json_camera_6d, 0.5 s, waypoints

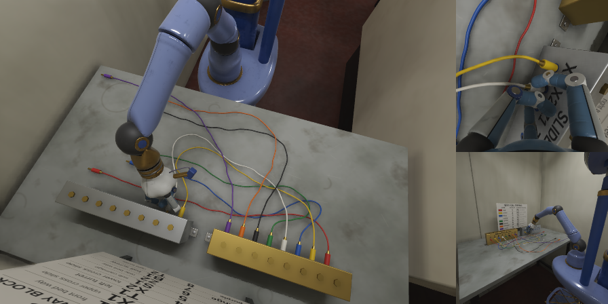R -166 156 611, 14 74 66, -38 65 -65, 18, tips 0 27 99, 12 1 129, -13 1 130. Base. Camera 676, 2 -35 -94
{"arm": {"position": [-0.166, 0.156, 0.611], "rotation": [0.912, 0.161, -0.376, -0.384, 0.654, -0.651], "gripper": 0.018, "thumb": [0.000, 0.027, 0.099], "index": [0.012, 0.001, 0.129], "middle": [-0.013, 0.001, 0.130]}, "base": [0.000, 0.000, 0.000]}

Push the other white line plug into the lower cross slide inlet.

{"arm": {"position": [-0.166, 0.158, 0.611], "rotation": [0.912, 0.162, -0.376, -0.385, 0.654, -0.652], "gripper": 0.034, "thumb": [0.000, 0.027, 0.098], "index": [0.019, 0.012, 0.137], "middle": [-0.019, 0.012, 0.137]}, "base": [0.000, 0.000, 0.000]}
